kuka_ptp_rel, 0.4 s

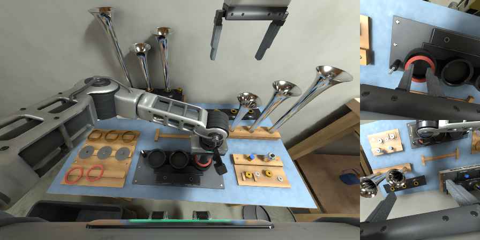R joints 124 34 -102 91 -62 97 -124, 442 -146 383, 0 0 -100, 0 100 0, 110. L joints 75 -3 -103 97 -106 80 -80, 293 -91 64, 0 0 -100, 5 100 0, 28. Torso joints 462. Base. Head 0 52. Camera 116 0 520, 62 0 -78, 0 -100 0

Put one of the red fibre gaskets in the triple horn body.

L: PTP_REL {A1 -2.51, A2 -0.54, A3 -2.53, A4 -2.93, A5 -2.29, A6 -2.63, A7 -1.08}
L: GRIP(31.1)
